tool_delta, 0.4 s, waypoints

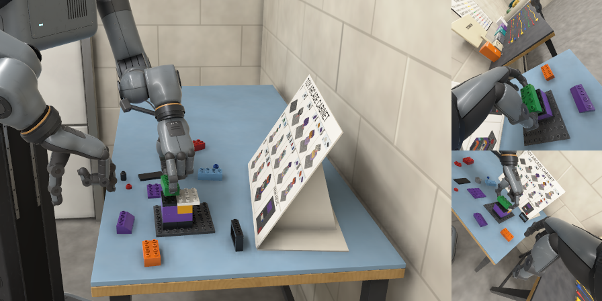R -230 424 809, 0 100 0, 90 0 44, 52, tips 17 0 124, 28 93 125, 6 44 75, -13 40 67. L -104 513 1028, 1 100 1, -38 0 93, 38, tips 17 -9 119, 27 -81 116, 6 -45 63, -14 -43 56. Base. Camera 617, 1 39 92, 100 -2 0

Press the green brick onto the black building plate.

R500500500499500498501t500500499i500500500m500500500r500500499 L501497501501500500485t505465491i498530489m500500500r500500500 B500500500
